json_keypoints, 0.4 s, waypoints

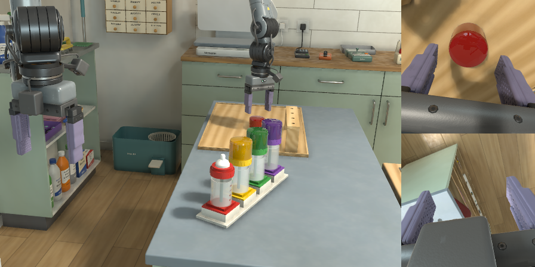R 369 -436 282, 0 0 -100, -94 -35 0, 94. L 178 560 88, 0 0 -100, -43 -90 0, 74. Base. Camera 1056 -884 605, -58 74 -35, 78 63 2
{"right": {"points": [369.6, -436.1, 401.5, 422.7, -416.3, 281.3, 315.7, -455.7, 281.7]}, "left": {"points": [177.5, 559.8, 207.9, 157.6, 517.3, 87.9, 197.9, 601.8, 87.8]}, "base": [0.0, 0.0, 0.000]}

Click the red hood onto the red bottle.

{"right": {"points": [369.6, -436.2, 401.8, 422.7, -416.5, 281.6, 315.7, -455.8, 282.0]}, "left": {"points": [177.0, 560.0, 151.0, 157.2, 517.6, 31.0, 197.4, 602.1, 31.0]}, "base": [0.0, 0.2, 0.000]}
